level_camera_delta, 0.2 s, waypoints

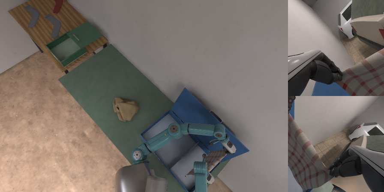R 446 1338 28, -7 100 6, 77 9 -63, 0, tips 16 44 125, 22 53 126, 3 46 125. L 629 1337 184, 18 97 -14, -76 23 61, 0, tips 14 -42 125, 21 -46 124, 5 -53 127. Base. Camera 1827, 4 91 41, 100 -4 0

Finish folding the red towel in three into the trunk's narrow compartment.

R503512495500500500500t503534483i496474488m503491494 L503513495499500499500t505468484i497518490m500514493 B500500500
